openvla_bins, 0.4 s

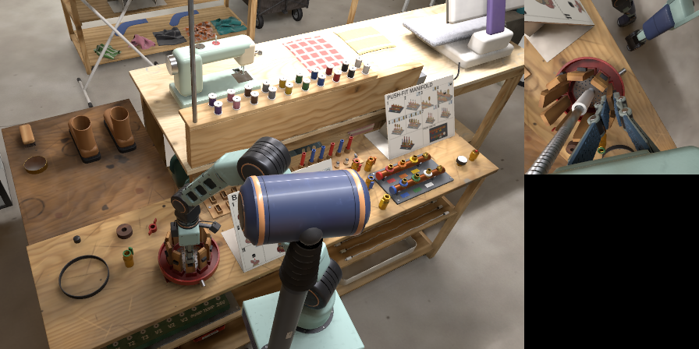R -233 261 1422, -9 69 72, 19 72 -67, 11. Base. Camera 1378, 8 -69 -72

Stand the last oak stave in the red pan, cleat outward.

128 128 128 128 128 128 46 128 128 128
